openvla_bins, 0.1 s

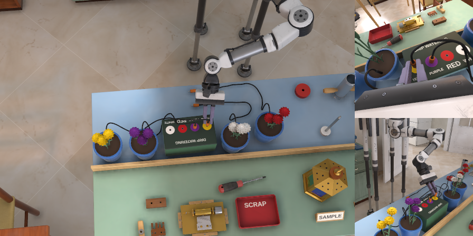R 122 10 1674, -5 95 30, -100 -5 0, 13. Camera 1702, 1 -36 -93

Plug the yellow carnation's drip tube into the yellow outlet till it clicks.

128 129 130 128 128 128 0
